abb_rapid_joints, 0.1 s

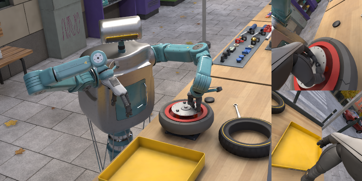R joints 150 66 -104 127 92 -84 61, 447 -261 265, 0 0 -100, 100 0 0, 96, tips 15 -12 123, 21 106 124, 4 106 125. L joints 114 11 -105 65 127 -115 -146, 492 125 118, 0 -1 -100, 94 -35 0, 9, tips 18 -30 106, 18 -64 108, 6 -43 74. Torso joints 221. Base. Camera 1616 -1013 1020, -73 52 -44, 61 79 -8
T_ROB_R: MoveAbsJ [150.5,65.6,-104.4,126.9,91.7,-84.2,60.8], vmax, fine, tool0;
T_ROB_R: g_MoveTo 96.0;
T_ROB_R: Set_thumb [15.1,-12.1,123.1];
T_ROB_R: Set_index [21.2,105.7,124.2];
T_ROB_R: Set_middle [4.1,106.3,125.3];
T_ROB_L: MoveAbsJ [114.1,11.4,-105.1,64.8,126.5,-115.4,-146.1], vmax, fine, tool0;
T_ROB_L: g_MoveTo 8.9;
T_ROB_L: Set_thumb [17.8,-29.9,105.8];
T_ROB_L: Set_index [18.1,-64.4,107.7];
T_ROB_L: Set_middle [6.4,-43.2,74.3];
Set_torso [220.5];
Set_base [0.0,0.0,0.0];

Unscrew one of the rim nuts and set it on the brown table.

T_ROB_R: Set_thumb [15.0,-12.0,123.1];
T_ROB_R: Set_index [21.2,105.6,124.3];
T_ROB_L: MoveAbsJ [114.1,11.5,-105.2,64.8,126.6,-115.3,-145.4], vmax, fine, tool0;
T_ROB_L: g_MoveTo 7.9;
T_ROB_L: Set_thumb [17.8,-31.4,105.9];
T_ROB_L: Set_index [18.1,-62.5,107.8];
T_ROB_L: Set_middle [5.7,-43.2,74.5];
Set_base [0.0,0.1,0.0];
